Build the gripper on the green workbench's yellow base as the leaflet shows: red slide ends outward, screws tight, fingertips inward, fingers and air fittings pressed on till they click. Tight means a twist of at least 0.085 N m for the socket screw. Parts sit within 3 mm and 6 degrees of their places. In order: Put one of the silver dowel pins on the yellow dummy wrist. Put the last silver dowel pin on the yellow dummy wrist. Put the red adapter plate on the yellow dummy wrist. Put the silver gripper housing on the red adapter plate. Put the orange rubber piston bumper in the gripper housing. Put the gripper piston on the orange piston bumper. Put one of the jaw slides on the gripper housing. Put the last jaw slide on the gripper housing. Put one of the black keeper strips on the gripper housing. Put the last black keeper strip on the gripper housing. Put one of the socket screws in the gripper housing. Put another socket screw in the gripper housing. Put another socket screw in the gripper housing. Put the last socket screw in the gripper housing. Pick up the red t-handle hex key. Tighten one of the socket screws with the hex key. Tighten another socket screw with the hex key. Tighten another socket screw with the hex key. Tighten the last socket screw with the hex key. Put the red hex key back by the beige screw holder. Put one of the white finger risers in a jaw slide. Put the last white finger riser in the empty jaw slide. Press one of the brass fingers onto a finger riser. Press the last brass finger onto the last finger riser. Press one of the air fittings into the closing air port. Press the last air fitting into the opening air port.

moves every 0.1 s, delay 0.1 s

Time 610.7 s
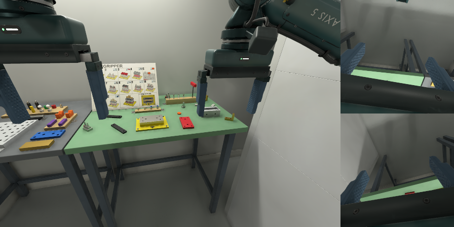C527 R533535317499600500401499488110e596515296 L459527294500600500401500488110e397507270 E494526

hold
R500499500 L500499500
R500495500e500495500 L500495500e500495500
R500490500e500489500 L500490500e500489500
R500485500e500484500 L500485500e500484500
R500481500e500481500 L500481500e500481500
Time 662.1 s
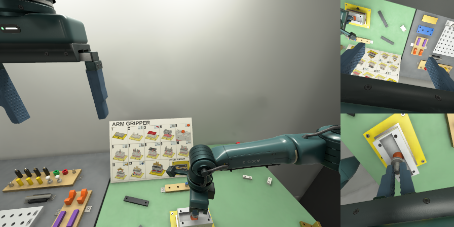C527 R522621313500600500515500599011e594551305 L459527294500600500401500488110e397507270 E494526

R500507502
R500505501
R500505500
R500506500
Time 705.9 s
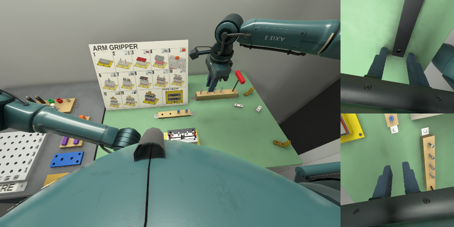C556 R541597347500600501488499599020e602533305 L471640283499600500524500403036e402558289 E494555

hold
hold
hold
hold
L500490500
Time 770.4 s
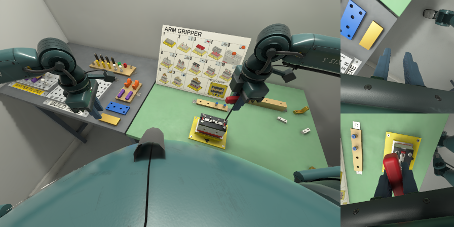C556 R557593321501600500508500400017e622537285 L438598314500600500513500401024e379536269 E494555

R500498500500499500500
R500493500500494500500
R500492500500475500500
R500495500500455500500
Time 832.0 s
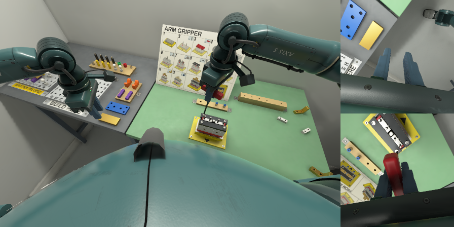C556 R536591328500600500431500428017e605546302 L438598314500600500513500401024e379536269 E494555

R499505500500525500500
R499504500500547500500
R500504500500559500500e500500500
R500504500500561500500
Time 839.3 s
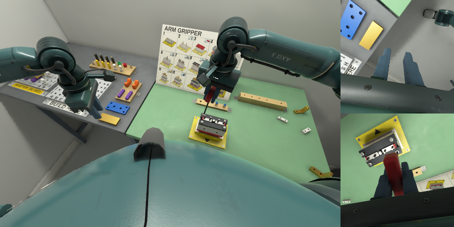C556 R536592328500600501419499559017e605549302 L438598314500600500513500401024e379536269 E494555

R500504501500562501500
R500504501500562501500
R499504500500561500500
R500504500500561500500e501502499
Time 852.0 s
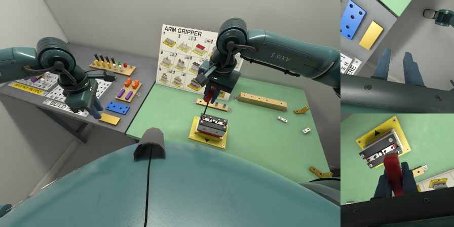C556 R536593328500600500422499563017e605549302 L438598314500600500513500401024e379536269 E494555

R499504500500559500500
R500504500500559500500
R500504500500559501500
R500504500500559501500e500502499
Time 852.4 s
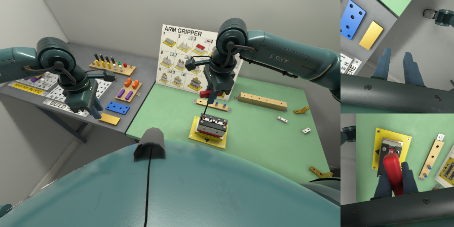C556 R536593328500600501485499599017e605550302 L438598314500600500513500401024e379536269 E494555

R500504500500560500500
R500504500500560500500
R500505500500560500500
R500505500500559500500
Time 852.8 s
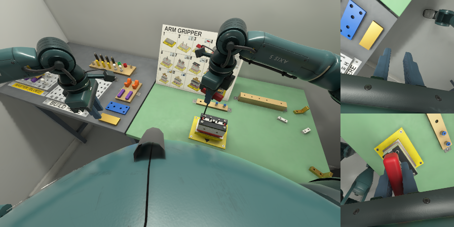C556 R536593328500600501572499569017e605551302 L438598314500600500513500401024e379536269 E494555

R500505500500559500500
R500505500500559500500
R500505500500559500500
R500505500500559500500
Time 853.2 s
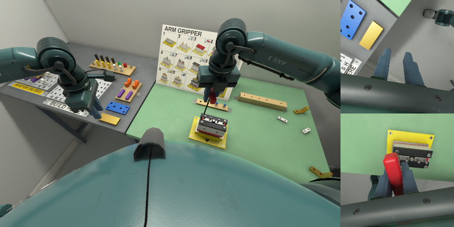C556 R536593328501600501600499492017e604553302 L438598314500600500513500401024e379536269 E494555

R500505500500559500500e500504499
R500505500500559500500e500503499
R500505500500556501500
R500505500500537501500
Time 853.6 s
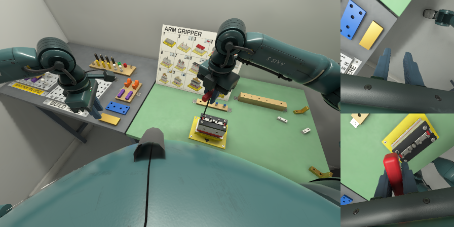C556 R536593328501600501568500427017e603554302 L438598314500600500513500401024e379536269 E494555

R500505500500515500500
hold
hold
R500504500500496500500
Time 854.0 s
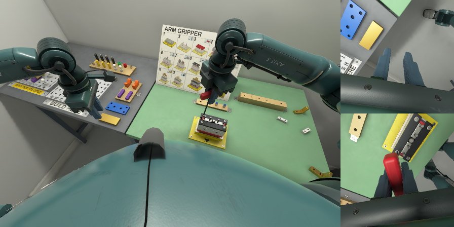C556 R536593328501600501542500409017e603555301 L438598314500600500513500401024e379536269 E494555

R500501500500492500500
R500492500e502490502
R500482500500494500500e502481504
R502480498500478500500e503482502
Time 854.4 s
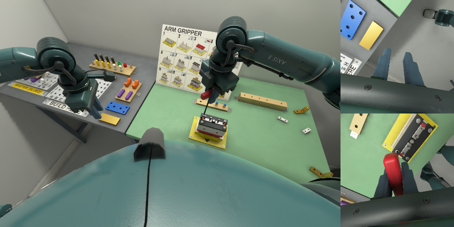C556 R536591328501600501549500413017e603553301 L438598314500600500513500401024e379536269 E494555

R504486496499458500500
R506493495499447500500
R508497494500444501500
R508499493500443501500
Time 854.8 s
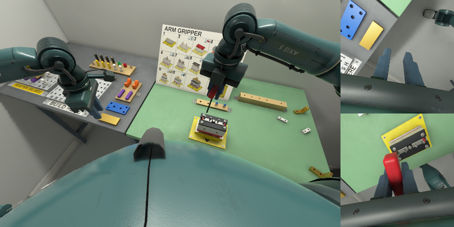C556 R538586326501600501590500456017e605548301 L438598314500600500513500401024e379536269 E494555

R508500493500443500500
R508500493500443500500
R508500493500443500500
R509500492500443500500
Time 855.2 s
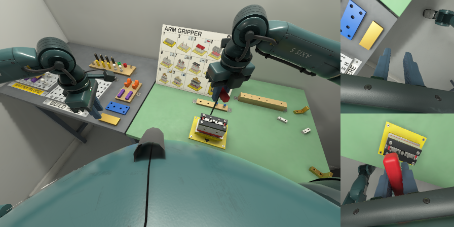C556 R541586323500600501593500536017e609548298 L438598314500600500513500401024e379536269 E494555

R509500492500443500500
R508500493500443500500
R508500493500442500500
R508500493500443500500e508494492
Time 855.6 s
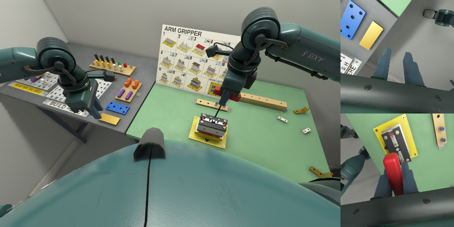C556 R545586320499600501536499593017e613547295 L438598314500600500513500401024e379536269 E494555

R509500493500443500500
R508500493500443500500
R508500492500443500500
R508500493500443499500
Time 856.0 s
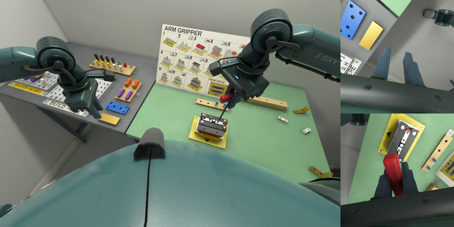C556 R548586317499600501456499590017e617545291 L438598314500600500513500401024e379536269 E494555

R509500493500443499500
R509500493499443500500
R508502493499446500500
R507507494500460500500
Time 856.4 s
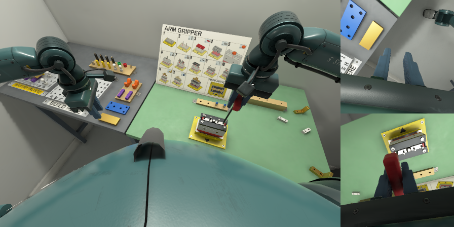C556 R552586315500600500408500538017e620545287 L438598314500600500513500401024e379536269 E494555

R505511495500478500500
R503509497500491500500
hold
hold
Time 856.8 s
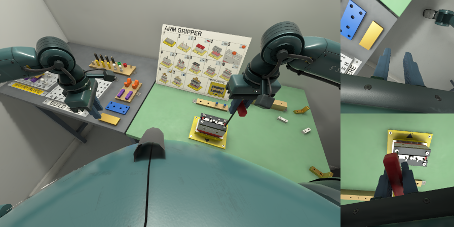C556 R554589312500600500400500499017e622546284 L438598314500600500513500401024e379536269 E494555

hold
R500503500500497500500
R500507500500495500500
R500509500500496500500
R500508500500502500500
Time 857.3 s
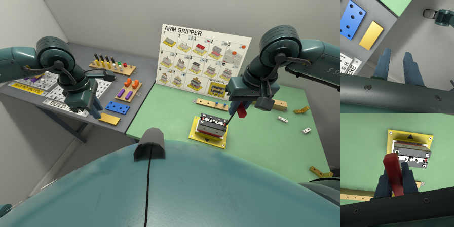C556 R554591312500600500400500495017e622546284 L438598314500600500513500401024e379536269 E494555

R500505500500523500500e501498499
R500504500500545500500
R500504500500556501500
R500504500500558500500
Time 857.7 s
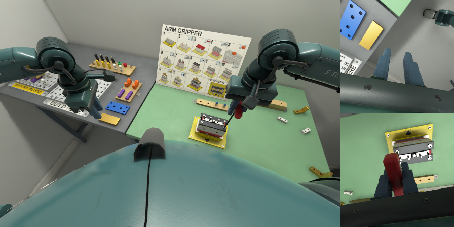C556 R554592313500600500406500535017e622546284 L438598314500600500513500401024e379536269 E494555

R500504500500558500500
R500504500500558500500
R500504500500559500500
R500504500500558500500
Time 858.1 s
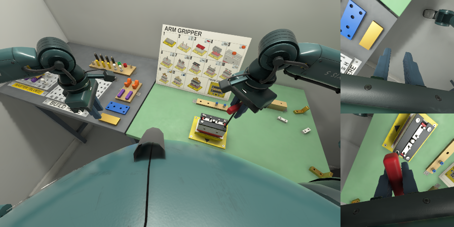C556 R554592313500600501463499593017e622547283 L438598314500600500513500401024e379536269 E494555

R500504501500558500500e500500500
R500504500500558500500e500499500
R500504500500558501500e501501498
R500504500500558501500e501501498
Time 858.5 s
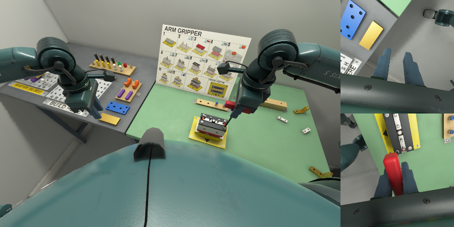C556 R554592313500600501544499590017e622547284 L438598314500600500513500401024e379536269 E494555

R500504500500558500500
R500504500500559500500
R500504500500558500500
R500504500500558500500
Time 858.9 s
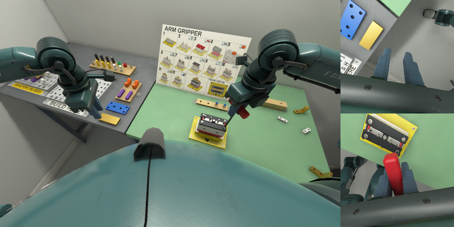C556 R554592313500600501596499528017e622547284 L438598314500600500513500401024e379536269 E494555

R500504500500558500500
R500504500500559500500
R500504500500559500500
R500504500500558501500e500499499
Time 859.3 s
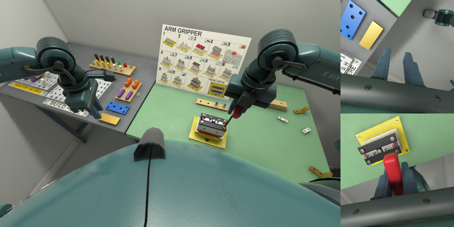C556 R554592313501600501585500447017e622548284 L438598314500600500513500401024e379536269 E494555

R500504500500558501500
R500504500500555500500
R500504500500535500500
R500504500500514500500
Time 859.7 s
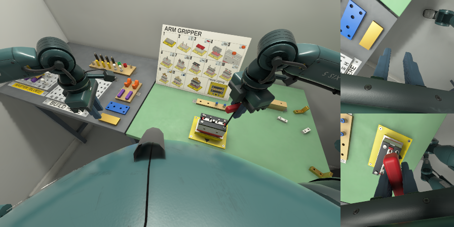C556 R554592313501600501524500403017e622548284 L438598314500600500513500401024e379536269 E494555

hold
hold
R500499500500499500500
R500494500500495500500
R500492500500475500500
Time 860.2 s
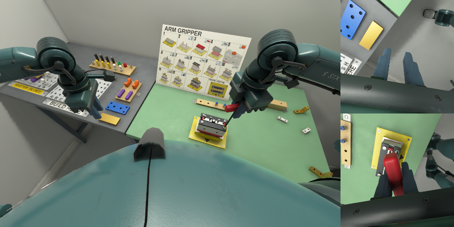C556 R554592313501600501519500402017e622549284 L438598314500600500513500401024e379536269 E494555

R500494501500455500500
R500498501500443500500
R500499501500440500500
R499500500500439500500
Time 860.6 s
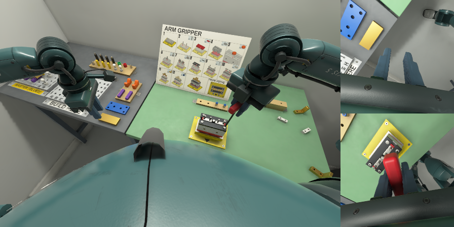C556 R554590313501600501568500426017e622548284 L438598314500600500513500401024e379536269 E494555

R499500499500440500500e502496499
R500500500500440500500
R500499500500439500500
R500500500500440500500
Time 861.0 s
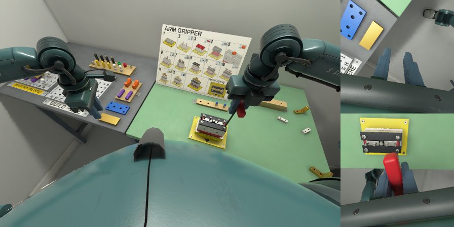C556 R554590313500600501600499505017e622547284 L438598314500600500513500401024e379536269 E494555

R500500500500439500500
R500500500500439500500
R500499499499439500500
R500500499499440500500
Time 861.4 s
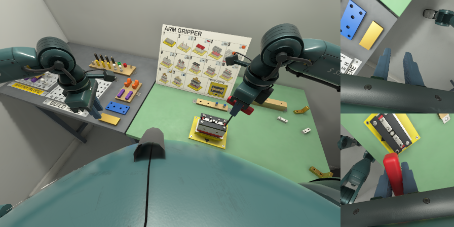C556 R554590313500600501560499580017e622547284 L438598314500600500513500401024e379536269 E494555

R500500500500440500500e500497500
R500500500500439500500
R500499500500439500500
R500499500500439500500
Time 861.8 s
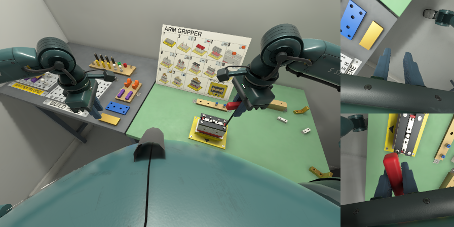C556 R554590313500600501487499599017e622547284 L438598314500600500513500401024e379536269 E494555

R500500500500439500500
R500500500500439500500
R500500500500439500500
R500499500500440500500
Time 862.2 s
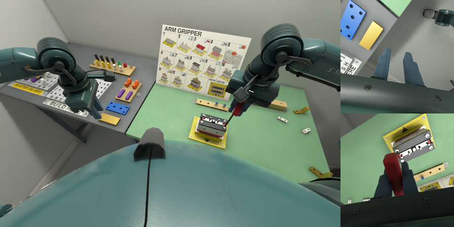C556 R554590313500600500410500543017e622547284 L438598314500600500513500401024e379536269 E494555

R501500500500439500500e502496499
R501500500500439500500
R500499500500444500500
R500499500500464500500
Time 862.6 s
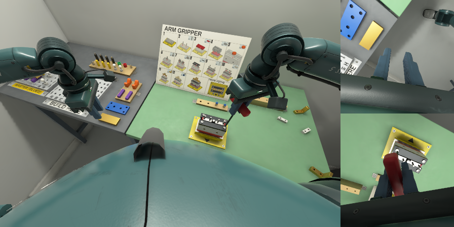C556 R554589313500600500409500458017e622546283 L438598314500600500513500401024e379536269 E494555

R500500500500485499500
hold
R500500500500500500500
R500501500
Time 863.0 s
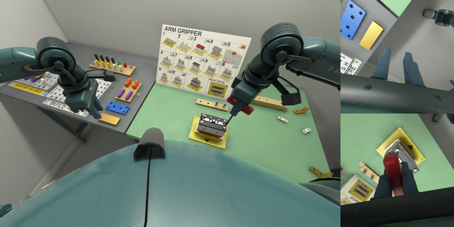C556 R554589313501600500428501431017e622546284 L438598314500600500513500401024e379536269 E494555

R500504500
R500507499
R500509500
R500508500500504500500
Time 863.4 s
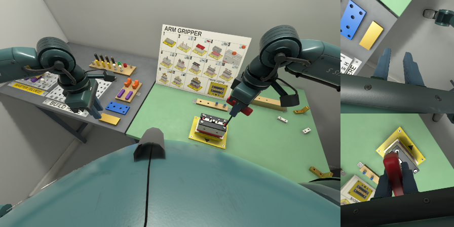C556 R554590313500600500427500431017e622547284 L438598314500600500513500401024e379536269 E494555

R500505500500524500500
R499504500500547500500
R499504500500559500500
R500504500500561501500
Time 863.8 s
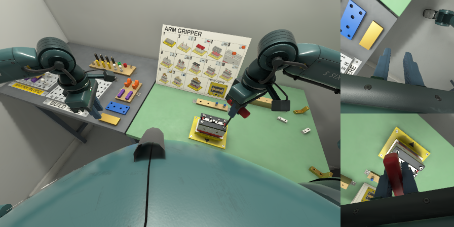C556 R554592313501600500409501459017e622547284 L438598314500600500513500401024e379536269 E494555

R500504500500561501500e501499498
R500504500500562501500
R499504500499562501500
R499504500500562501500
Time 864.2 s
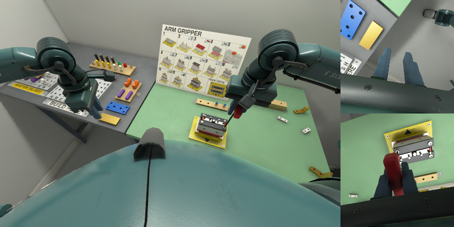C556 R554592313500600500410500544017e622547283 L438598314500600500513500401024e379536269 E494555

R499504500500561500500
R499504500500561501500
R500504501500561501500
R500504501500562501500e500499499
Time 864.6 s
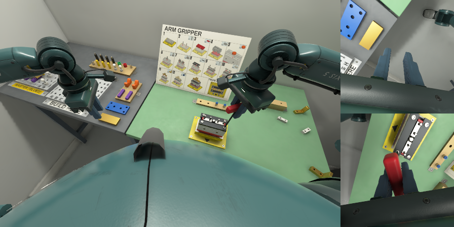C556 R554592313500600501477499597017e622548283 L438598314500600500513500401024e379536269 E494555

R500504501500562501500
R500504500500562501500
R500504500500561500500
R500504500500561500500
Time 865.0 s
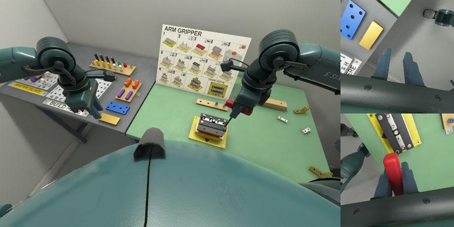C556 R554592313499600501561500580017e622548283 L438598314500600500513500401024e379536269 E494555

R500504500500561500500
R500504500500562501500
R500504500500562501500e500500499
R500504500500562500500
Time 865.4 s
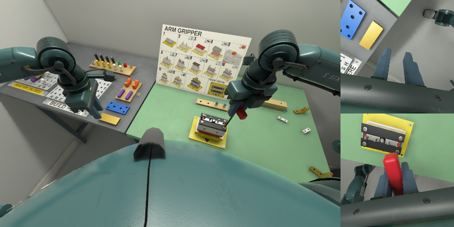C556 R554592313500600501600500505017e622549283 L438598314500600500513500401024e379536269 E494555

R500504500500562500500
R500504500500562500500
R500504500500561500500
R500504500500557500500
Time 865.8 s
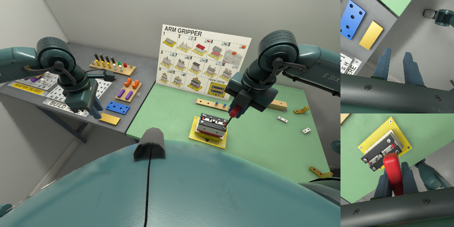C556 R554592313501600501575500433017e622550283 L438598314500600500513500401024e379536269 E494555

R500504500499537501500
R500504500499515501500
R500504500500503500500
hold
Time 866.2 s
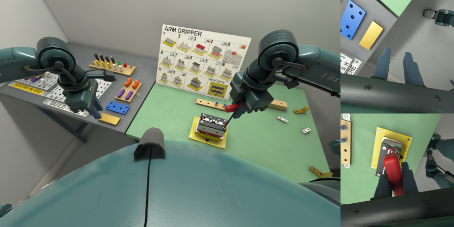C556 R554592313500600501519501402017e622550283 L438598314500600500513500401024e379536269 E494555

hold
R500499500
R500494500500495500500
R500492500500475500500e501494501
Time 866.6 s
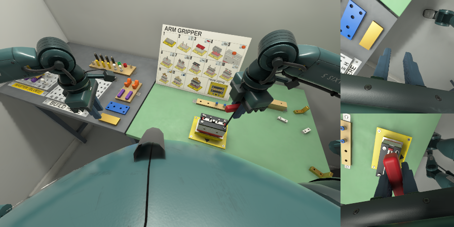C556 R554592312501600501519501402017e621550283 L438598314500600500513500401024e379536269 E494555

R499494500500454500500e501494501
R500498500500443500500
R500499501500440500500
R500500501500440500500
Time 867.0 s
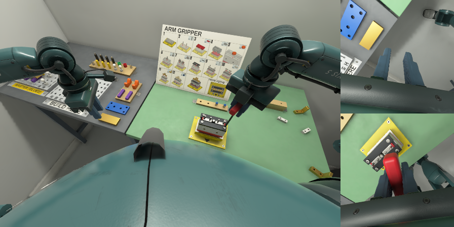C556 R554590313500600501575500434017e622549284 L438598314500600500513500401024e379536269 E494555

R500500500500440500500
R500500500500439500500
R500499500500439500500
R499499500500439501500
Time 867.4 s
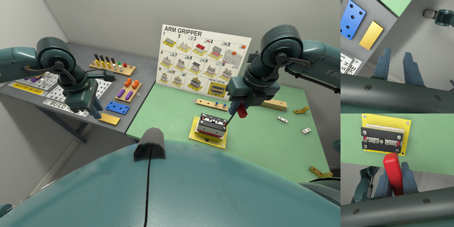C556 R554590313500600501599500516017e622549283 L438598314500600500513500401024e379536269 E494555

R499500500500439501500
R500500500500439500500e501496500
R500500500501440500500
R500499500501440500500
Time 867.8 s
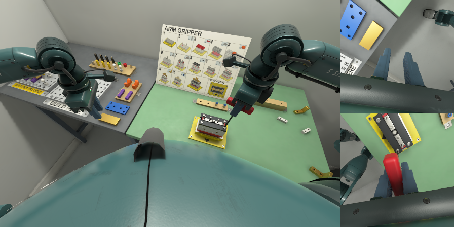C556 R554590313499600501551500586017e622548283 L438598314500600500513500401024e379536269 E494555

R500500499500439500500
R500500499500439500500
R500500500500439500500
R500500500500439500500
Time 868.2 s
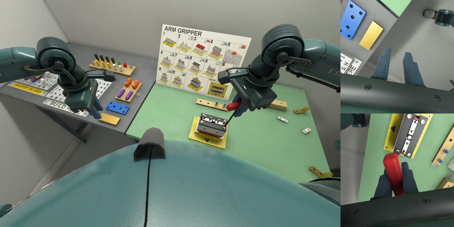C556 R554590312499600501466499594017e622548283 L438598314500600500513500401024e379536269 E494555

R500500500500439500500
R500500500500439500500
R500499500500439500500e500497501
R500499500500439500500
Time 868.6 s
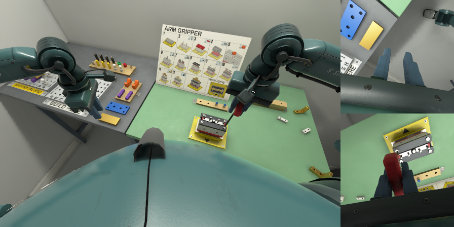C556 R554590313499600500406499534017e622548283 L438598314500600500513500401024e379536269 E494555

R501499500500439500500
R501500500500439500500
R500500500500443500500
R500500500501464500500
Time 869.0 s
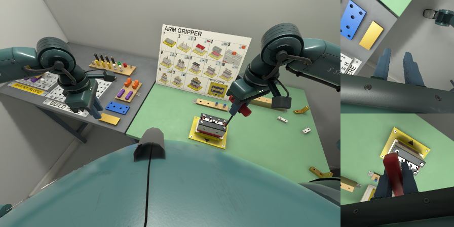C556 R554590312500600499414500449017e622548284 L438598314500600500513500401024e379536269 E494555

R500500500501486500500
hold
hold
R500503500
